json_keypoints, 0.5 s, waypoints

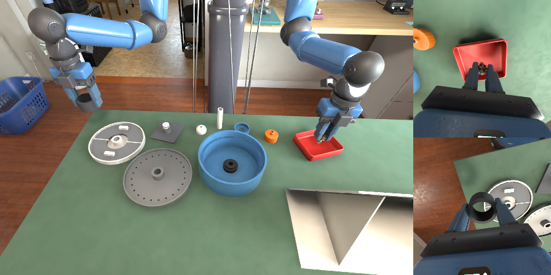R 405 -442 119, 0 0 -100, 0 100 0, 58. L 453 299 60, 0 0 -100, 0 100 0, 20. Base. Camera 915 -42 524, -68 -3 -73, -5 100 1
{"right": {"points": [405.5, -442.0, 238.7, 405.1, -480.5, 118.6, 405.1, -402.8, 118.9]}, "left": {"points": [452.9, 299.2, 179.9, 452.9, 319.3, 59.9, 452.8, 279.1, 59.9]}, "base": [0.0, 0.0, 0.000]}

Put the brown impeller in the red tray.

{"right": {"points": [405.6, -442.0, 238.6, 405.4, -476.5, 118.4, 405.4, -406.7, 118.7]}, "left": {"points": [453.0, 298.8, 158.6, 453.0, 328.4, 38.6, 452.9, 269.3, 38.6]}}
